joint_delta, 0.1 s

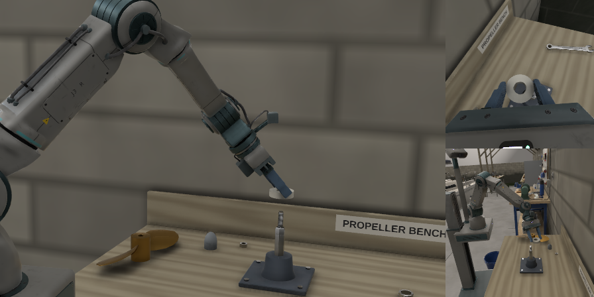R joints 57 38 27 95 -77 36 -89, 529 -478 1027, 21 -62 -75, -95 -32 0, 54. Torso joints 551. Camera -788 -529 1337, 98 14 -17, 15 -99 3

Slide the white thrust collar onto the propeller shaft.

R523478502546474484531491
